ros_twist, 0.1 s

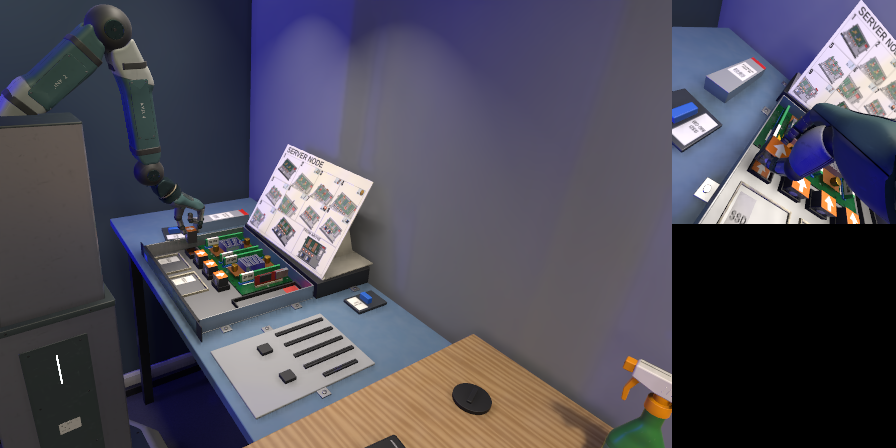R 71 -421 935, 7 -1 -100, -11 -99 0, 11, tips 17 29 124, 15 66 125, 6 45 63. Base. Camera -1143 97 1548, 68 -62 -40, -64 -76 9

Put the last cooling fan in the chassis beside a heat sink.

twist: {linear: {x: -0.014, y: 0.006, z: -0.074}, angular: {x: 0.01, y: 0.06, z: 0.02}}
gripper: {position: 0.000}
thumb: {thumb_x: 0.000, thumb_y: 0.000, thumb_z: 0.000}
index: {index_x: 0.000, index_y: 0.000, index_z: 0.000}
middle: {middle_x: 0.000, middle_y: 0.000, middle_z: 0.000}
cmd_vel: {linear: {x: 0.000, y: 0.000}, angular: {z: 0.00}}
